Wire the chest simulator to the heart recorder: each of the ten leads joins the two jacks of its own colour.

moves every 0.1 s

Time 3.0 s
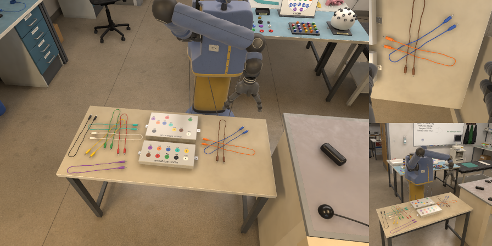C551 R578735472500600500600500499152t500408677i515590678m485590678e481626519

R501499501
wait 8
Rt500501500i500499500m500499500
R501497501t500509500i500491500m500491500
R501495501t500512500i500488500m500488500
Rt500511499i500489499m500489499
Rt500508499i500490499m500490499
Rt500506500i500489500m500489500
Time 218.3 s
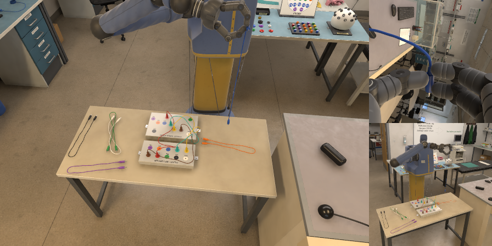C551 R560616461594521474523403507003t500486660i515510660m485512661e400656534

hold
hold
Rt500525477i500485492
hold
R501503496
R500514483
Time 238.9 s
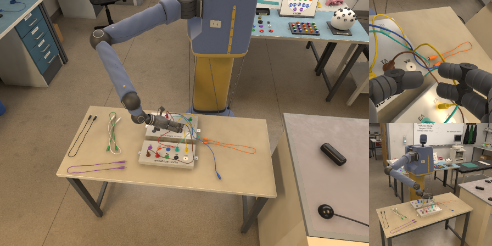C551 R496776468576561521558451435017t500479659i515519660m485519660e387685551

R546496456471484518500e533477450
R546496456472483519500e539474447
R547497456474480520500
R547496457476479521500
R546498458478479521500e559488446
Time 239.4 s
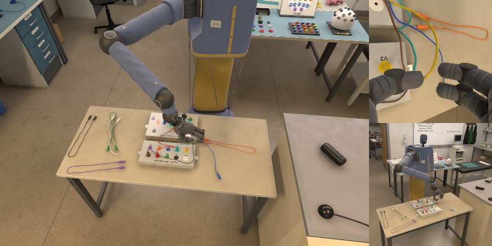C551 R519776444545589507589456485017t500479659i515519660m485519660e410671523

R544498460480479521500e562493450
R541503463483479520500e566489453
R539507465486480520500
R536514467488482519500
R537524467490484517500
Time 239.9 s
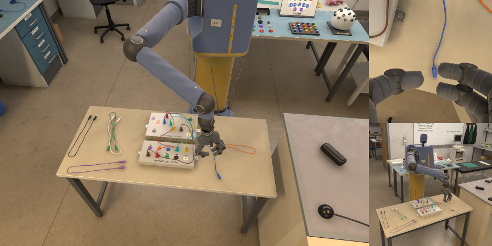C551 R537779426516598494596486525017t500479659i515519660m485519660e445664500

R534532468493487514500
R528541474496493508500
R520544481498498503500
R510541491e525526493
R503532498
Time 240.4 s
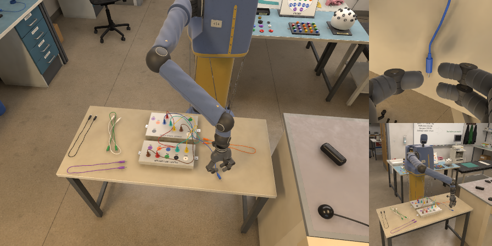C551 R550799413505599490593499537017t500479659i515519660m485519660e471673490

R500517502499500500500
hold
hold
R500500501
R500503501
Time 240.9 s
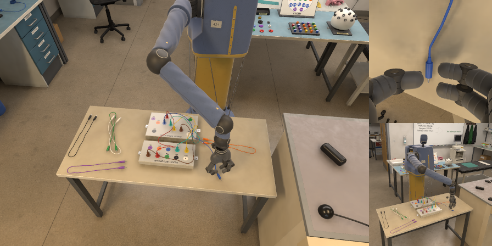C551 R550803413505599489593500537017t500479659i515519660m485519660e472675490

R500512501500498500500
R501519501500497500500
R501519501
R501514501
R501510501
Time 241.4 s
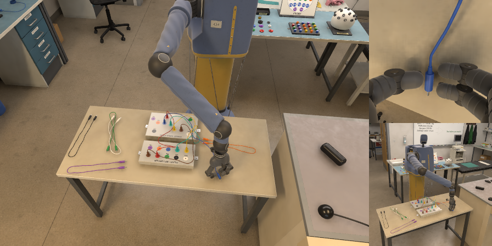C551 R550812413505599489592499540017t500479659i515519660m485519660e473681490

R501506501
hold
hold
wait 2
R501501501
R501502501
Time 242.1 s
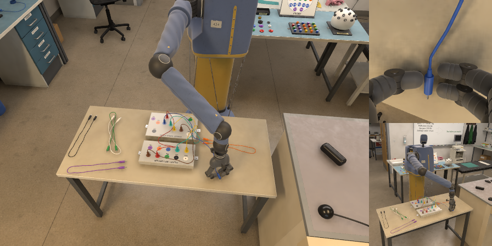C551 R550814413505599489592499540017t500479659i515518659m485519660e474682490

Ri500501501
Ri500501502
R500501501
Ri500502503
Rt500504500i500498502m500496500
R500501500t500505500i500497501m500495500
R499501499t500505500i500496501m500495500
Rt500504500i500497501m500495500
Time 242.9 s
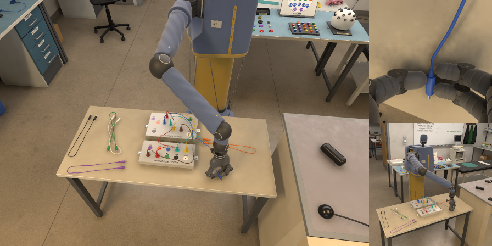C551 R550814413505599489592499540009t500484658i515515659m485515660e474682490

Rt500503500i500497501m500500501
Rt500498500i500502502m500499500
Rt500502498i500499500m500497498
R500499501m500496498
R500496501
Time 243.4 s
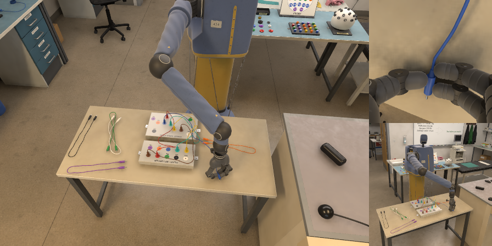C551 R550814413505599489592499540006t500485658i515513659m485514660e474682490

R500491501
R501486501
R502479501t500503499i500498500
R502477501i500498499m500497499
R501483501i500497499
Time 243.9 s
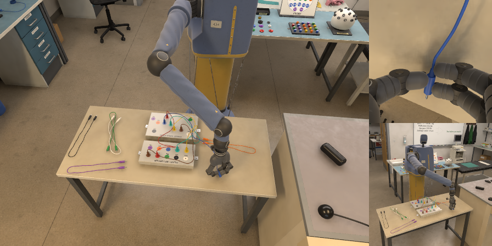C551 R550806413505599489592499540005t500486658i515513659m485513660e472678490

Rt500504498m500496498
Rt500505498i500496499m500495498
hold
Rt500506497i500496498
Rt500507496i500495498m500494497
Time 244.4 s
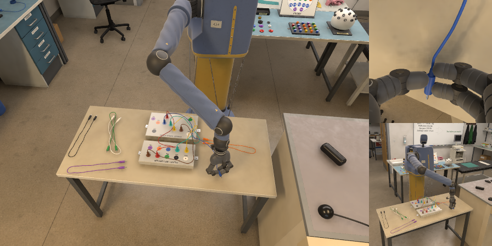C551 R550805413505599489592499540004t500486658i515512659m485513660e472677490

R500498501m500493497
Rt500508496i500495498
hold
Rt500509495i500494497m500491496
hold
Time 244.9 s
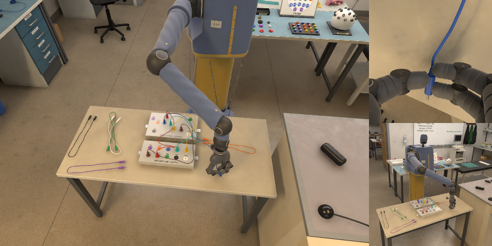C551 R550805413505599489592499540003t500487659i515511659m485513660e471677491

hold
R499481502t500510494i500493497m500490495e499490499
R495463504e491478501
R484449510499501500500t500511493i500492496m500489494
R473449516499503499500t500512492e460470513
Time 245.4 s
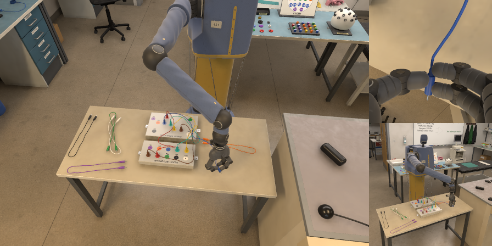C551 R546793414505599488592500539003t500487659i515511660m485512661e465669492

R468458518498512493500i500491495m500488494e446477520
R470469517496521488500t500513492e437492526
R471476516496526485500e433507531
R473482516496528483500t500514491m500487493e431517537
R474486515496530480500i500490494e433521541
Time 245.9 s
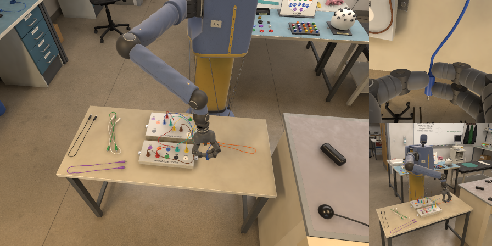C551 R531776422519595477598481504002t500487659i515510660m485512660e432665507

R474490516498530478500
R473491516499530476500t500515491i500489494m500486493
R471497518500530474500
R470499517502530471500t500516489i500489493m500485492e442534561
R469501518503530469500e447534565
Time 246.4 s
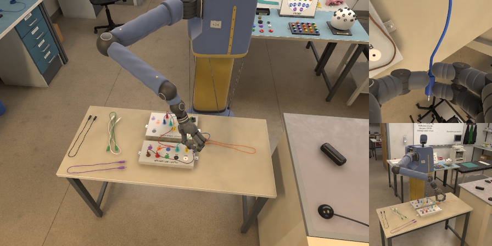C551 R518773430538584461575447459002t500487659i515510660m485512661e400679533

R468501519505530466500e451532569
R467501520507529463500t500517488i500487492m500484491e457530570
R466502520508527461500e463527569
R466502519509525460500e470524565
R466502519511522459500t500518487m500483490e476519559
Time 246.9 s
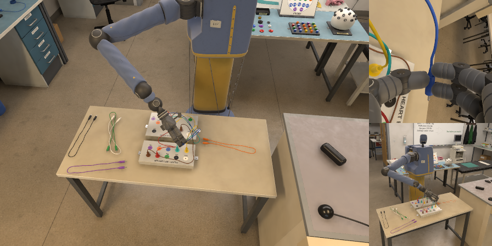C551 R501773438558559444502430428002t500487659i515510660m485512661e379692567

R466503519512519458500e482516551
R466504519513516457500t500519487i500486491m500482490e487514542
R467509520514513457500
R468520519512510461500t500520486i500485491m500481489
R471533517510506469500
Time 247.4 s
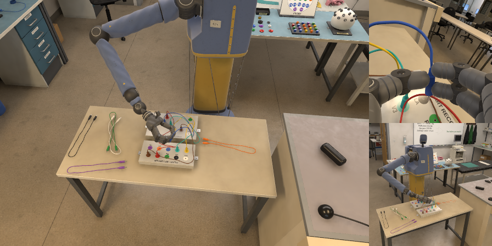C551 R482776449572523434437480425002t500487659i515510660m485512661e373700588

R482539511505503482500
R494536505501501493500t500521484i500484489m500480488
R502522502
R502508501
R501500501t500522484i500483489
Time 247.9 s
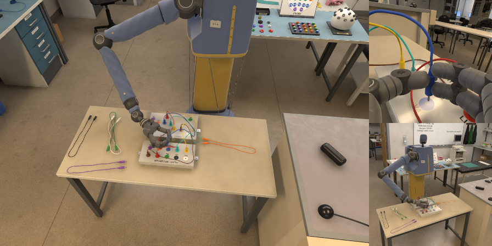C551 R477790451573514433433495426002t500487659i515510660m485512661e375709588

hold
Rt500523482i500483488m500479487
hold
R501499500
R502499500
hold
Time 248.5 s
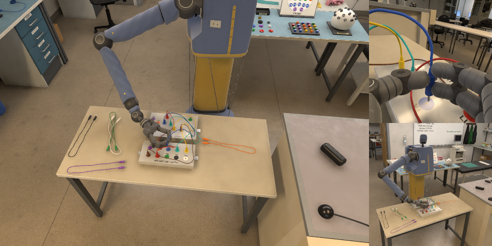C551 R477791451573514433433494426002t500487659i515510660m485512661e375709588

R501498500
hold
hold
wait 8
R503504500502501498500
R505509499504501496500e505507492
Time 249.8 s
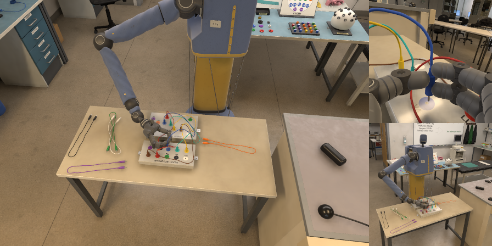C551 R477791451573514433433496426002t500487659i515510660m485512661e376710587

R506509498
R504505498
R503503498
R503502499
R502503500
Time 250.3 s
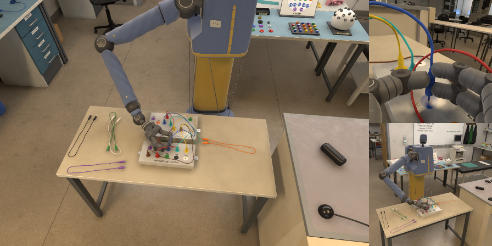C551 R479795449573514433433499426002t500487659i515510660m485512661e377712585

R501503501
R501502501
hold
hold
hold
R499501503
